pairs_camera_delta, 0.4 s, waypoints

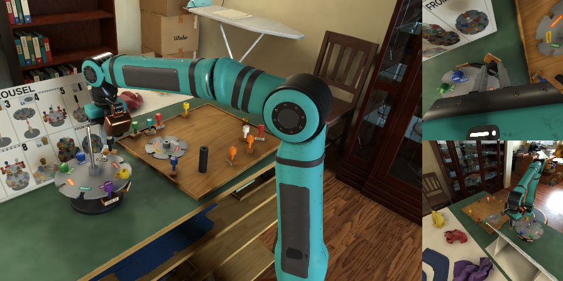R -316 -6 1060, -7 84 53, 79 -28 54, 22. Camera 1523, 7 -85 -53

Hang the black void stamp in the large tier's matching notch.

position x=-5 y=+5 z=-6 rotation rx=-0.1 ry=-2.5 rz=-1.5 grip=-22
